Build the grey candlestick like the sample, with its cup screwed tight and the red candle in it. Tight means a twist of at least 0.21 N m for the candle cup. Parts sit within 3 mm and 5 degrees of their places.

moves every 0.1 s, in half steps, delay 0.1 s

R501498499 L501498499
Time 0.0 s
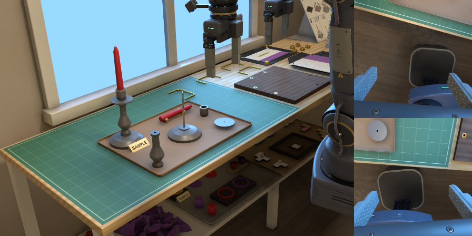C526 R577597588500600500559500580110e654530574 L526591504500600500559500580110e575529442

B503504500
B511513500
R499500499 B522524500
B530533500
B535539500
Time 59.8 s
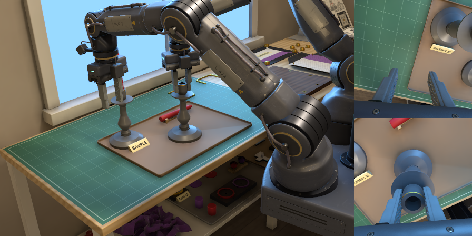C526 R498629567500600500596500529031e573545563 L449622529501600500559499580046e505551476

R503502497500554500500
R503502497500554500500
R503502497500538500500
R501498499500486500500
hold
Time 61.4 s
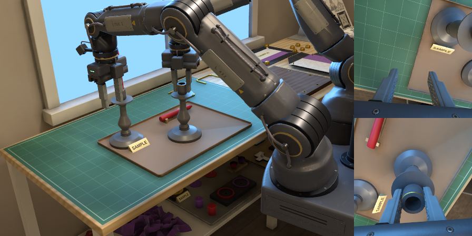C526 R499629567500600500595500470032e572544559 L448622529501600500559499580046e505551476

hold
hold
R501504501500508500500
R503504500500514500500
R503504500500518500500
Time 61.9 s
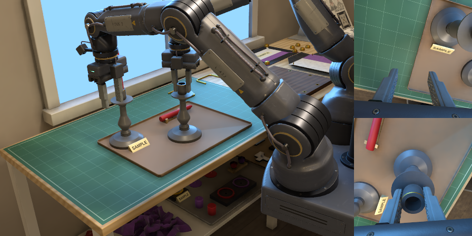C526 R499629567500600500594500466031e572545558 L449622529501600500559499580046e505551476

R503504500500518500500
R503504500500512500500
hold
hold
R501502501500514500500
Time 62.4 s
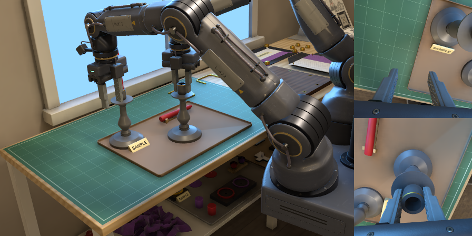C526 R499629567500600500590500457031e572544558 L448622529501600500559499580046e505551476

R501502501500524500500
R503502500500528500500
R503502500500530500500
R503502500500530500500
R503502500500528500500
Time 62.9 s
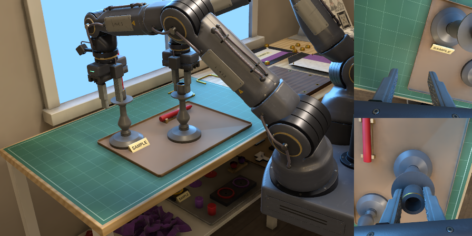C526 R498629567500600500581500441031e572544556 L448622529501600500559499580046e505551476

R503502500500520500500
hold
hold
R504500501500504500519
hold
hold
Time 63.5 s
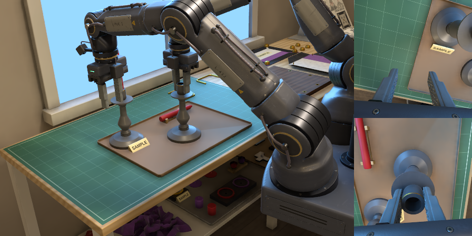C526 R498630567500600500573500431031e572544555 L448622529501600500559499580046e505551476

R503498500
hold
hold
hold
hold
R507468501496500504500
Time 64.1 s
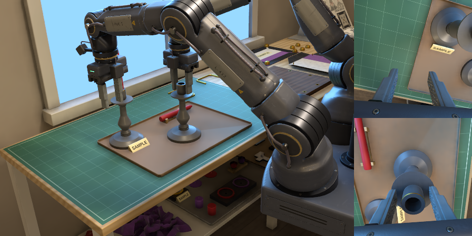C526 R498629567500600500572500430050e572544555 L448622529501600500559499580046e505551476

R511442509491500508500
R521444524490500513500
R527464541486502514500
R524498558482502518500
R512534567480500520497
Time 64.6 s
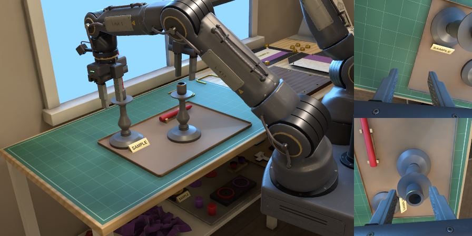C526 R502619572492599492571500430050e581539560 L448622529501600500559499580046e505551476

R495558566479500521500
R478570561477502522496
R464578555477502525500
R454576548477502525500
R450578544477502525500
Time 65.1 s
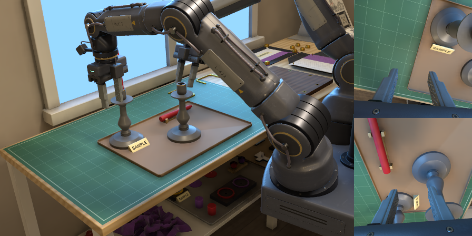C526 R498635589472592472571500429046e581548578 L448622529501600500559499580046e505551476

R449576539479502524500
R457566534481502521500
R473550524484500515500
R487526513491500508500
hold
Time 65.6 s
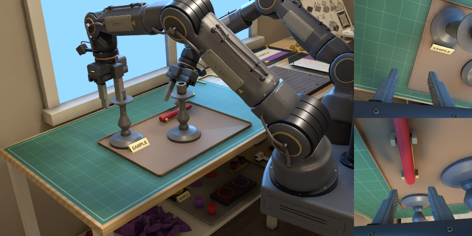C526 R486654599455578456570500428046e575570595 L448622529501600500559499580046e505551476

hold
hold
hold
hold
R501528499500500500488
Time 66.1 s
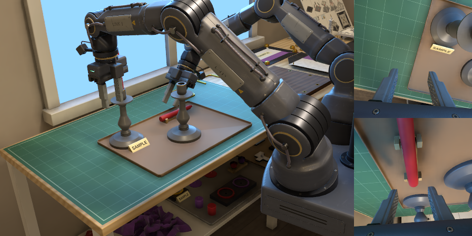C526 R486655600454577455570500428046e575571596 L449622529501600500559499580046e505551476

R503554497
R503554497
R503536500
R503518500
hold
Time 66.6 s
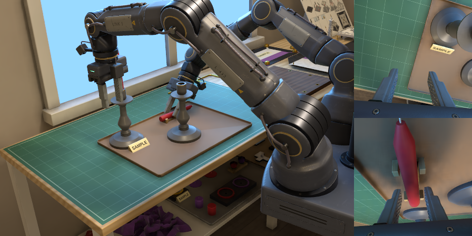C526 R486666600454577455570500428034e573577598 L449622529501600500559499580046e505551476

hold
R501498499501500501477
hold
hold
hold
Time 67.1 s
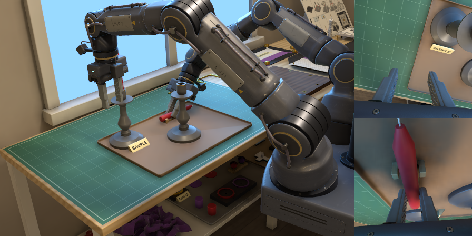C526 R486666600454577456570501428019e573578598 L449622529501600500559499580046e505551476

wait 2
R501466499501498499500
R504434499509494497500
R507420496528484495500
R510420490544476490500
R511416486554470489500e496422428
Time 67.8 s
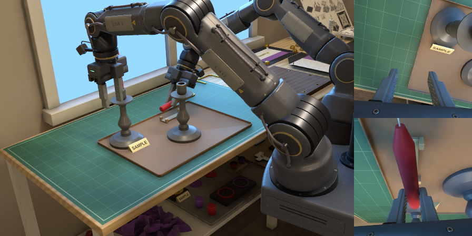C526 R487653599459584463575508435019e574569593 L449622529501600500559499580046e505551476

R513418485557468486500e498428424
R514422480555470488500
R514420475555470488500
R516422470555470488500
R514424466555470488500
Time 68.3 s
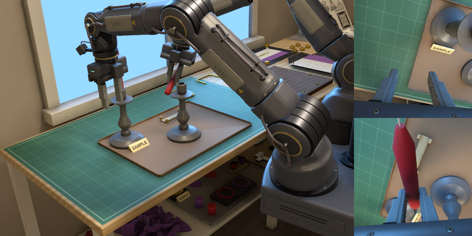C526 R490631594475597503592525469019e575548571 L448622529501600500559499580046e505550476

R516426462555470488500
R517426455555470488500
R519432451555470488500
R517438446555472488500
R517450438555470488500
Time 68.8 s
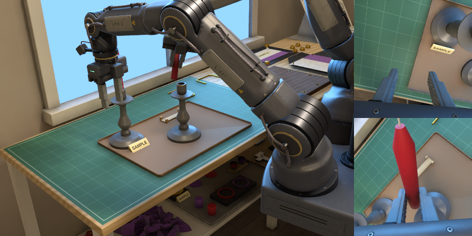C526 R494612582478587545598520509019e581536548 L448622529501600500559499580046e505551476

R519464434554470486500
R517490444547474490500
R513510456537480492500
R509512475523488494500
R504504493
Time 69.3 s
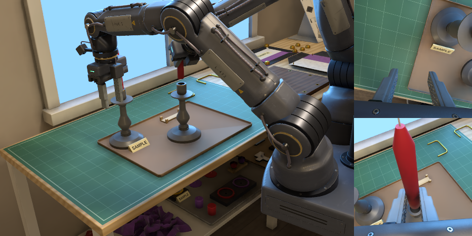C526 R498607567471563572593501537019e585534528 L448622529501600500559499580046e505551476

hold
hold
hold
hold
R503502500
R503506500
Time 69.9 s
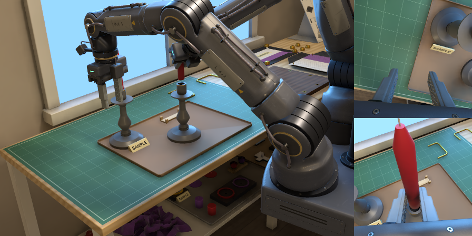C526 R498608567471563572593500537019e585534526 L448622529501600500559499580046e505551476

R503510500
R503510500499500501500
R503510500
R503508500
R503508500
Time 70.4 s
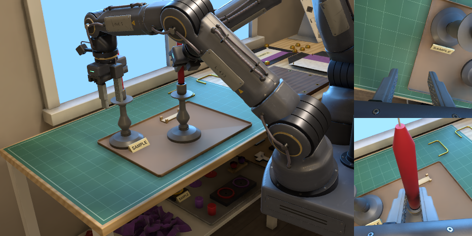C526 R498610567471563572593501537019e584535526 L448622529501600500559499580046e505551476

R503510500
R503510500
R503508500
R503508500
R503508500
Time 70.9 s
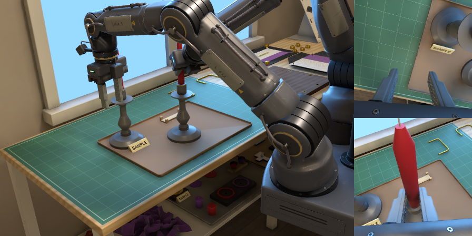C526 R498613567471563572593501537019e582535525 L448622529501600500559499580046e505551476

R503508500
R503508500
R503508500
R503508500
R503506500
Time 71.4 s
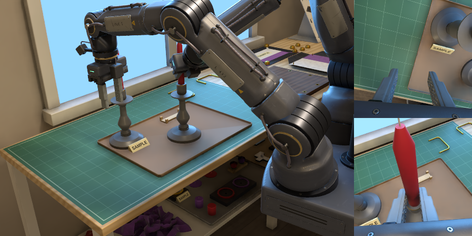C526 R498616567471563572593501537019e581536524 L448622529501600500559499580046e505551476

hold
hold
R503500500500500500527
hold
hold
hold
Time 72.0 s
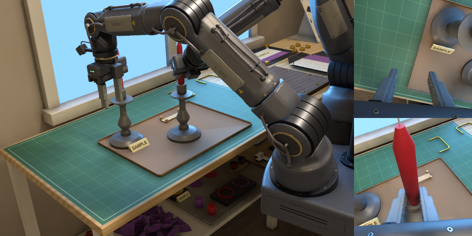C526 R498617567471563572593501537027e581537524 L448622529501600500559499580046e505551476

hold
hold
R506490492
R514476475
R521460456
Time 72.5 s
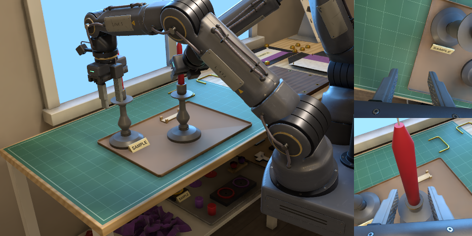C526 R498616567471563572593501537046e581536524 L448622529501600500559499580046e505551476

R524450445
R524452445
R520460455
R513474473
R509488489
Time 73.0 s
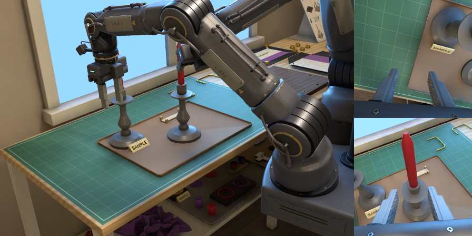C526 R503605553470563572593501537046e590532521 L448622529501600500559499580046e505551476

hold
hold
hold
hold
hold
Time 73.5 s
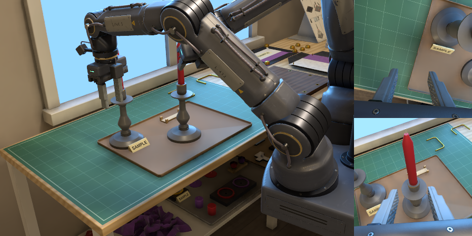C526 R504603552471563572593501537046e591532521 L448622529501600500559499580046e505551476

hold
hold
hold
hold
hold
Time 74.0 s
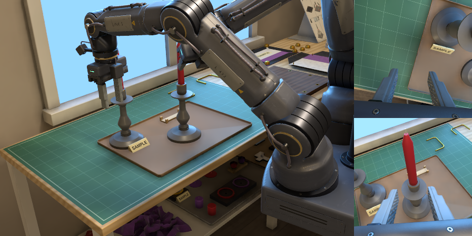C526 R504603552471563572593501537046e591532521 L448622529501600500559499580046e505551476

done
